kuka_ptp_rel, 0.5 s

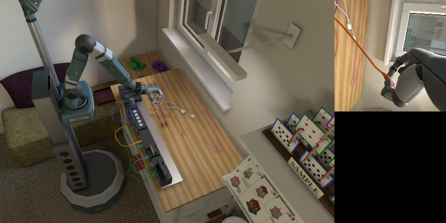R joints 11 16 134 -32 -62, 577 -126 1128, 45 -63 -63, 83 55 4, 0, tips 18 35 107, 21 55 108, 6 45 62. Torso joints 758. Base. Camera 241 -1234 2351, 21 63 -75, 96 -28 4

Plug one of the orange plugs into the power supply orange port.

PTP_REL {A1 -0.23, A2 1.15, A3 -1.19, A4 0.39, A5 0.04}
SET_index({index_x -0.8, index_y 1.0, index_z 0.8})
SET_base({forward -87.1, left 0.0, turn_left 0.01})
